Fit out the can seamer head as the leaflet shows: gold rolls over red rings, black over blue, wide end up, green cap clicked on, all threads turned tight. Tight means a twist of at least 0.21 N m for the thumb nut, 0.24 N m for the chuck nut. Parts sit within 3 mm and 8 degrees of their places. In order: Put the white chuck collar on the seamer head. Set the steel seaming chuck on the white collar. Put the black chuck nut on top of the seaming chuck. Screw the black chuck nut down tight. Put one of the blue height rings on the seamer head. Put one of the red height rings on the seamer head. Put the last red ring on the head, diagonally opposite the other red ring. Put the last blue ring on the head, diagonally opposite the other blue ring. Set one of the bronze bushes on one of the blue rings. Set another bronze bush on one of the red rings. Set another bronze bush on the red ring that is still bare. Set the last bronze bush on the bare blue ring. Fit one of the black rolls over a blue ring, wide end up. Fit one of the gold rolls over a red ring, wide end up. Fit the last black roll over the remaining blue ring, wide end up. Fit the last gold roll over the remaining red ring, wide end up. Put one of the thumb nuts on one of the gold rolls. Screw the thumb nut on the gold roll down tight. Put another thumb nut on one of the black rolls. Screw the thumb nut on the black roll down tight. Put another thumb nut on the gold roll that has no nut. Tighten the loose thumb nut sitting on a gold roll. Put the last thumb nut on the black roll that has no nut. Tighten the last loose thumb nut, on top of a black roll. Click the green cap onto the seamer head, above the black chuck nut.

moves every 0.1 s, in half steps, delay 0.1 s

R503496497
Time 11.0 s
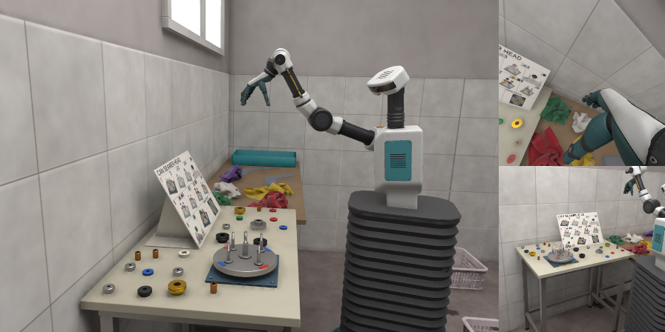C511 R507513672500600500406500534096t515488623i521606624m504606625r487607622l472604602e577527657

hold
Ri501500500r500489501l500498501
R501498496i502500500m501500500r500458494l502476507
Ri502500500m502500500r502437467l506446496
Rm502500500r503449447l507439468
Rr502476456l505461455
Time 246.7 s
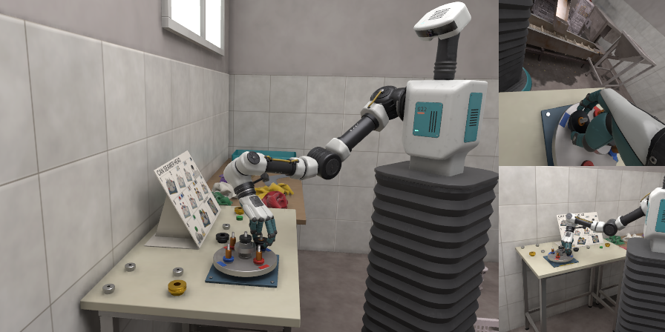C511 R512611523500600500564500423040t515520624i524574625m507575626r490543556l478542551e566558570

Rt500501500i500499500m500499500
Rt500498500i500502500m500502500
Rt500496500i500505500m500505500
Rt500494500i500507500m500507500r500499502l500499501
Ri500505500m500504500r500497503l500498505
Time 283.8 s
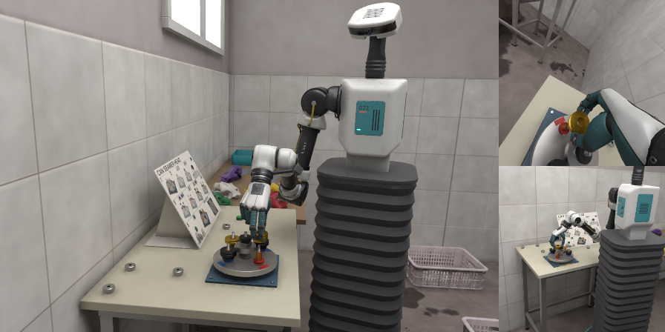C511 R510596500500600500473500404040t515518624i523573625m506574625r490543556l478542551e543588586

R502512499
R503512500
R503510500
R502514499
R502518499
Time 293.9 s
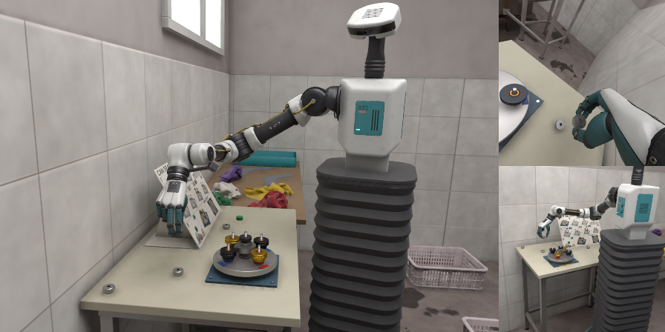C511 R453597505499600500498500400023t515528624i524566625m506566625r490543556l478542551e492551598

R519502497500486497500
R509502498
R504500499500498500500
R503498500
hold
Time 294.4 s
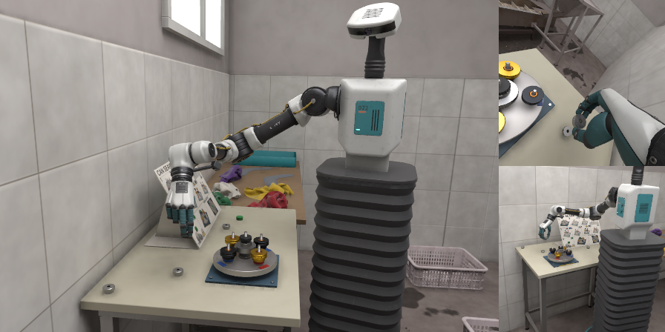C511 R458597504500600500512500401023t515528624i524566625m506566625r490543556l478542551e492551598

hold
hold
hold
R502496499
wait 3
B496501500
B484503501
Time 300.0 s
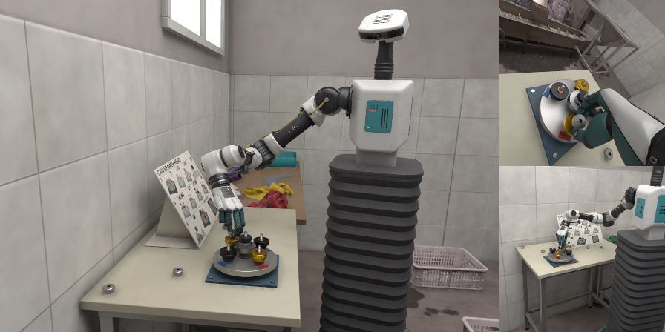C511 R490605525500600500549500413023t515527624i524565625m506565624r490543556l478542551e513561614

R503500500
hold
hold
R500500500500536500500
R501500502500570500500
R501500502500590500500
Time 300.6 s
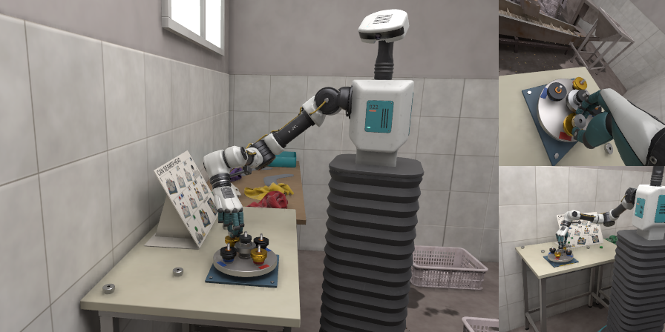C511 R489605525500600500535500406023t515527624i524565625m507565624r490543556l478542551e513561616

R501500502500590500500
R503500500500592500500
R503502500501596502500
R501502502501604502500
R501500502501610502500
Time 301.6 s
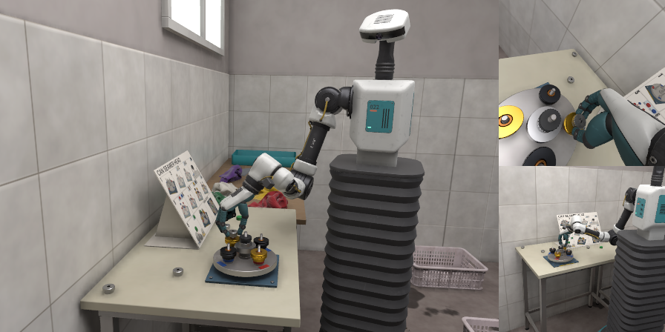C511 R490605525501600499401501489023t516527624i524565625m507565624r490543556l478542551e549585597

R503498500503588500500t501506499i499497500m500498500
R503490500503498500500t500501500i500499500m500499500
R503484500501418502500t501498500i500502500m500502500
R501482502498380501500t501496500i500504500m500504500
R503482503498376501500i500505500
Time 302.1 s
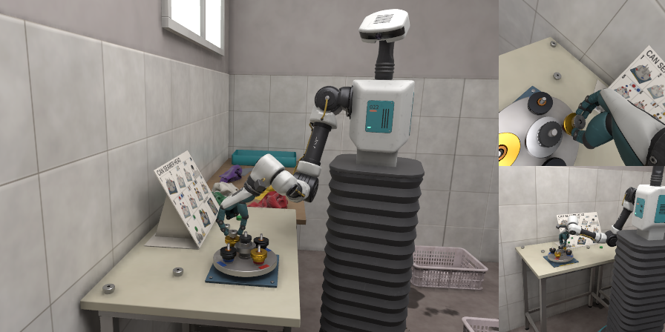C511 R490604525500600500401500489028t516524624i524567625m507567625r490543556l478542551e550585593

R503490500498378501500i500503500
R504494499500382500500t500499500i500502500m500502500r500499502l500499502
R506496498499386498500t499499500m500502500r500498506l500499503
R504496499499392498500i500501500r500499504l501497504
R504496499497398497500r500497504l501499505
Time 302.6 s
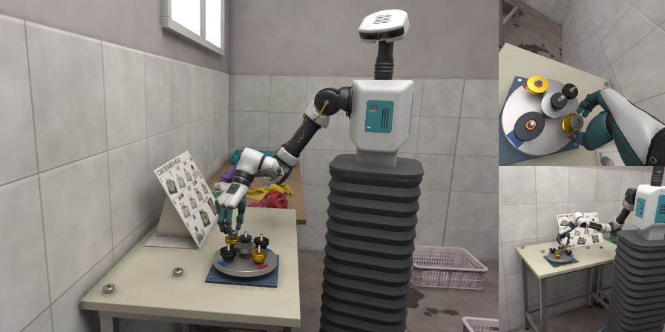C511 R490603525499600501450500414033t515522624i524571625m506571625r490542560l478541553e531576617

R503496500497406497500r500498504l500500503
R502494499499410498500t500505500i500496500m500496500r500499505l500500504
R500496497499410498500
R500500497499410498500t500505500i500496500m500496500
R499502498499408498500t500504500i500496500m500501500
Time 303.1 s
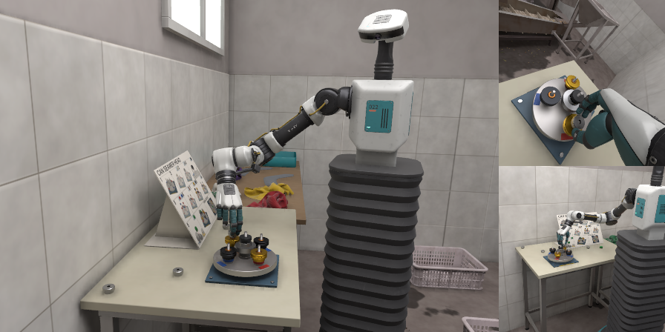C511 R490604525499600500536501407026t515527624i524567625m506568625r490540566l479539559e512559618

R500504500499400498500t500501500i499500500m499500500
R502504499499398498500t500505498i500498499m500497499r500500499l500500499
R503504497500458500500t500509498i499496499m500495499r500500497l501500497
R504500499503540500500t500510498i500495499m500495499
R503498503503590500500t499511497r500500497l501501497
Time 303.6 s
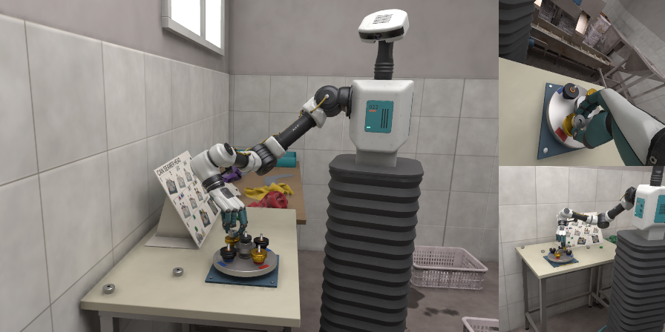C511 R490605525500600500578500437023t516527624i523566625m506566624r490540564l479539558e514562601

R505498503500600500500r500500497l501500498
R504500502498596501500m500496499l500500498
R504500499500592500500t503509498i499495499m500495498r500500497l500500498
R503498497500592500500m500494498l500500498
R503498497498592501500r500501497l500501498
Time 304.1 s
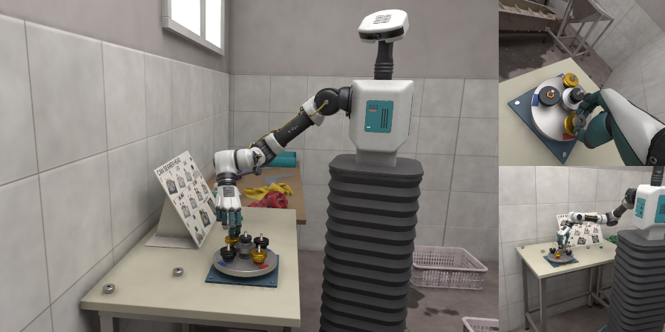C511 R490605525500600501507501400023t514529624i524566625m506567625r490540560l479540554e515561622

R503500497498598501500
R503500497498604501500
R502498499500612500500m500496499r500501499l500501498
R502498499501618502500
R500500497501624502500
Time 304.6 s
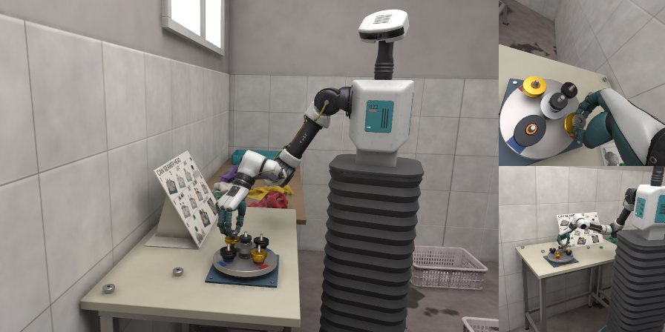C511 R490605525501600499427500431023t515529624i524566625m506566625r490541557l478541552e534578616

R502500499501626502500r499501499
R502500499503630500500
R500500500503628500500
R502498499503606503500
R501498502503562503500
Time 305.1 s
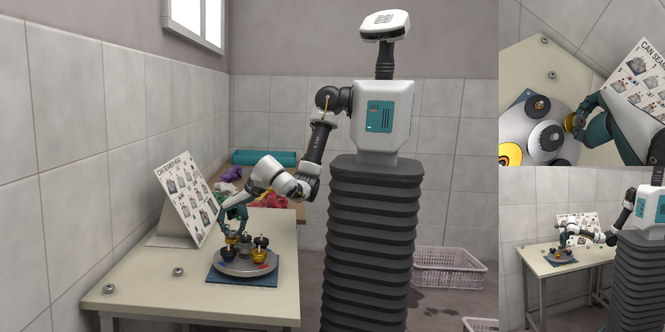C511 R490605525501600499405501531023t515528624i524566625m506566625r490542556l478541551e553584584

R501498502
hold
hold
R500494500498452501500t501505499i499498499m500498499
R500488500498402501500t500501500i500499500m500499500
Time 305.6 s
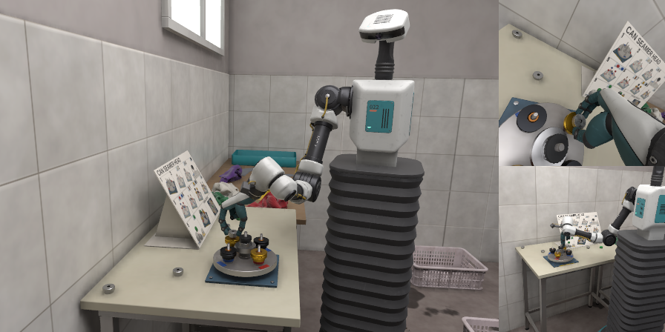C511 R490605524501600500410501544023t515528624i524566625m506566625r490542556l478541551e553582577

R500484503498376501500t500498500i500502500m500502500
R500484503498374501500t500496500i500504500m500504500
R501488502498378501500i500505500m500504500
R503492500498382501500
R504494499497386500500t499498500r500500503l500500502
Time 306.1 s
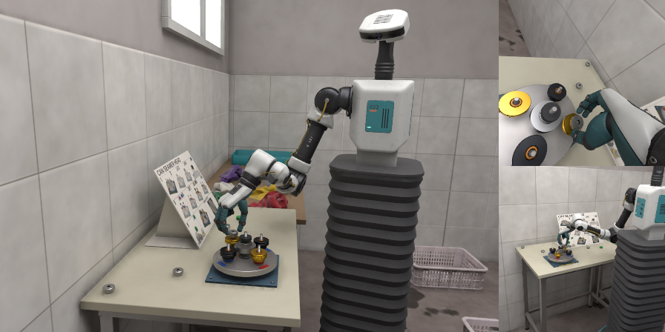C511 R490603525500600501417501445031t515524624i524570625m506570625r490542556l478541551e543583604

R504496499497390500500m500501500r500499504l500499503
R504496499497398500500t500499500r501497505l501498506
R502496499499404498500t500499500r500499506l500499504
R502494499499408498500t500501500i500499500m500499500l501499505
R499496498499410498500t500505500i500496500m500496500r500501504
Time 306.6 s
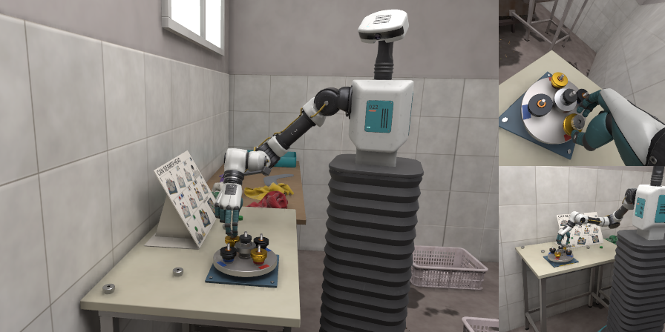C511 R490603525499600501493501400034t515522624i524571625m506571625r490540563l478540556e519564623

R499498498499410498500
R499500498499410498500t500504500i500495500m500496500l500500501
R500504500499404498500t500504500i500495500m500496500
R500506500499396498500t500501500i500499500m500499500
R502506499t500506499i499498499m500498499r500500499l500500499
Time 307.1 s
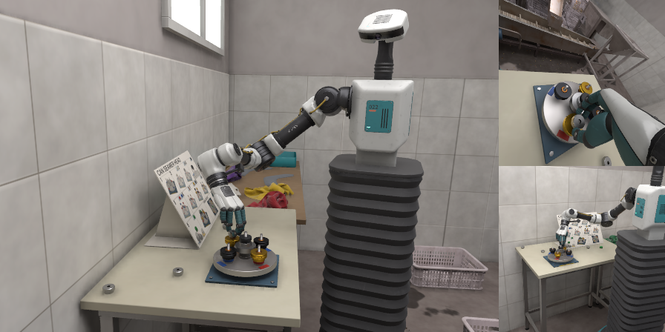C511 R490605525500600500568500427025t515527625i524567626m506567625r490541566l479539559e513561611

R503502500502518499500t501510497i499496498m500497498r500500497l501500497
R503500503503580500500t500511497m500497499
R504498505501598502500t501512497i499495499m500496499r500500497l501501497
R504498502498596501500t502510498i499494499r500500497l501500498
R504498499498594501500m500494498l500500498
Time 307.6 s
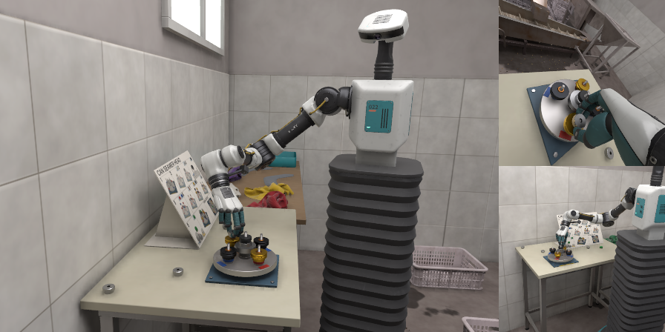C511 R489605525500600501542501409023t514529624i524567625m506566625r490540562l479540556e513561614

R503498497500592500500r500500497l500500498
R505498496500592500500
R503498497498596501500m500495499r500500497l500501498
R503498497500602503500
R503498497500608503500
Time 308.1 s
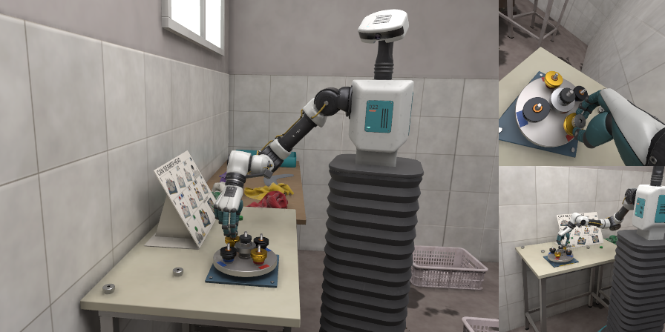C511 R490605525501600500455500411022t514528624i524566625m506565625r491540558l479540553e527572621

R503498497501614502500t503511497r499501498l500501498
R500500497501622502500
R500500497501626502500
R502498499501628502500r500502499
R502498499501630502500
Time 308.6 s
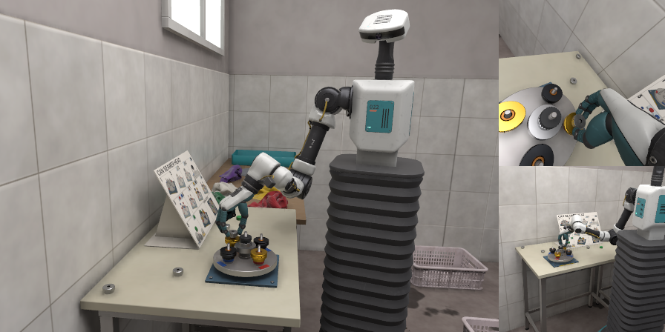C511 R490605525501600499400501494022t515528624i524566625m506565625r490542556l478541551e551585592

R500498497503608503500t502508498i500497499m500498499r500501500
R500492497503520503500t500502500i500499500m500499500r500499500
R502488499501432502500t500499500i500502500m500501500
R500484503498384501500t501496500i500504500m500503500
R501484502498374501500t500496500i500505500m500504500
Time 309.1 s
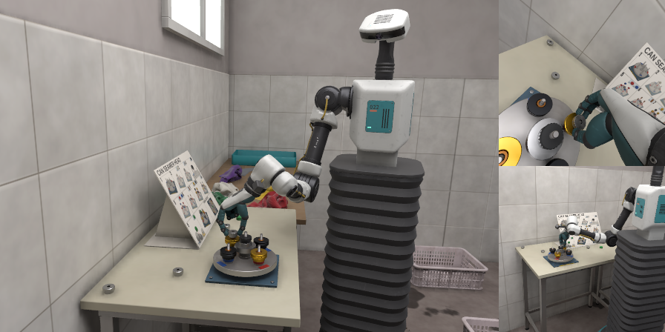C511 R490605524501600500400501504026t514526624i524567625m506567625r490542556l478541551e553584586

R503488503498376501500i500503500
R503492500498382501500t500498500m500503500r500499501l500500501
R504494499497388500500i500501500r500499502l501498503
R504496499499392498500r500499506l500499504
R504496499499398498500r500499504l500499503
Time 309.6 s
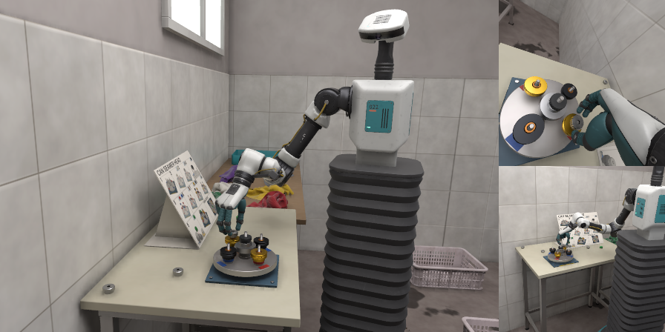C511 R490603525500600501446500416034t514522624i524571625m506571625r490540558l479540553e532577616

R503496500499404498500r500501505l500499505
R502494499499408498500t501503500i500499500m501498500r500500505l501499505
R499496498499410498500t501505500i500496500m501495500
R499500498499410498500
R499502498499408498500t500504500i500496500m500495500
